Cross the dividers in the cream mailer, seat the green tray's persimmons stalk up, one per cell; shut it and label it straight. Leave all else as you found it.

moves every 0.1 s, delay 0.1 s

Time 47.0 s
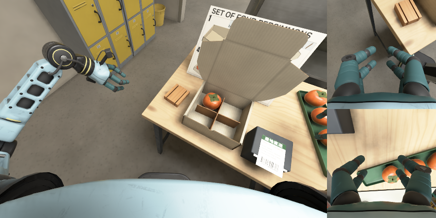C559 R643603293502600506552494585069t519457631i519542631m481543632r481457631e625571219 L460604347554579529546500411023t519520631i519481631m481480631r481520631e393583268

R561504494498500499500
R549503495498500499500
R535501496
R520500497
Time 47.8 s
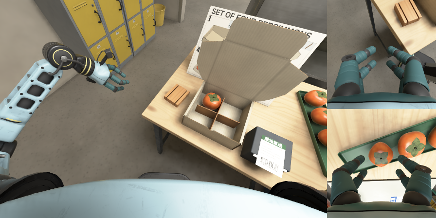C559 R665605291502600503552497585069t519457631i519542631m481543632r481457631e628565224 L460604347554579529546500411023t519520631i519481631m481480631r481520631e393583268

hold
R500512498
R500524497
R500531497
R500530498
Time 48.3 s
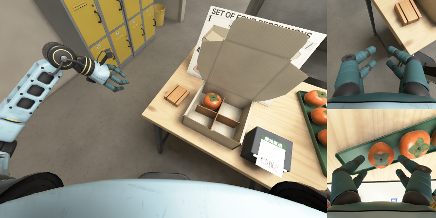C559 R666611291502600503552497585069t519457631i519542631m481543632r481457631e627567223 L460604347554579529546500411023t519520631i519481631m481480631r481520631e393583268

R500528499
R499525499
R499517499e500499498
Re501497499
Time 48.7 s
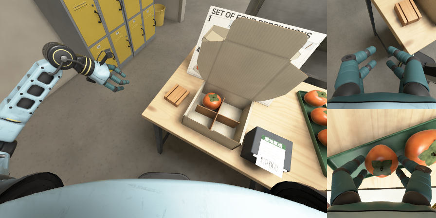C559 R666619291502600503552497585070t519457631i519543631m481543632r481457631e627568223 L460604347554579529546500411023t519520631i519481631m481480631r481520631e393583268

hold
Rt500506501i500501500m500495500r500505500
Rt500512501m500489500r500511500
Rt500512500r500511500
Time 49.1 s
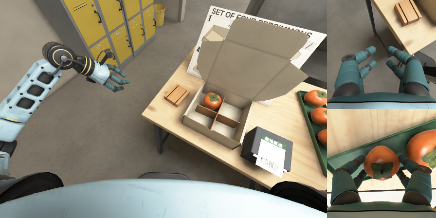C559 R666620291502600503552497585066t519462632i519544631m481540632r481461632e627567223 L460604347554579529546500411023t519520631i519481631m481480631r481520631e393583268

Rt500499500m500501500r500512500
Rt499501499i500495500m500496499r500501499
Rt499505499i500489500m500490499r500504499
Rt500508498i500486499m500487498r500507498
